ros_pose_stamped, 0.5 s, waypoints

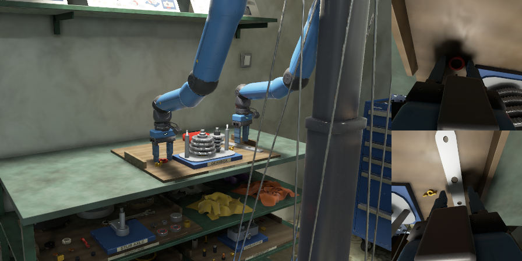R 531 -228 50, 0 0 -100, 22 -97 0, 52. L 538 192 27, 0 0 -100, 0 -100 0, 52. Base. Camera -764 936 483, 80 -56 -22, -57 -82 1
right_pose: {position: {x: 0.5309, y: -0.2278, z: 0.0500}, orientation: {x: -0.994, y: -0.113, z: -0.002, w: 0.001}}
right_gripper: {position: 0.0516}
left_pose: {position: {x: 0.5378, y: 0.1917, z: 0.0269}, orientation: {x: 1.000, y: 0.001, z: 0.001, w: 0.001}}
left_gripper: {position: 0.0519}
base: {forward: 0.0000, left: 0.0000, turn_left: 0.000}

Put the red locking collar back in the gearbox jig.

right_pose: {position: {x: 0.5308, y: -0.2278, z: 0.0501}, orientation: {x: -0.994, y: -0.113, z: -0.002, w: 0.001}}
left_pose: {position: {x: 0.5380, y: 0.1916, z: 0.0260}, orientation: {x: 1.000, y: 0.001, z: 0.001, w: 0.001}}
left_gripper: {position: 0.0268}
base: {forward: 0.0001, left: 0.0000, turn_left: 0.000}
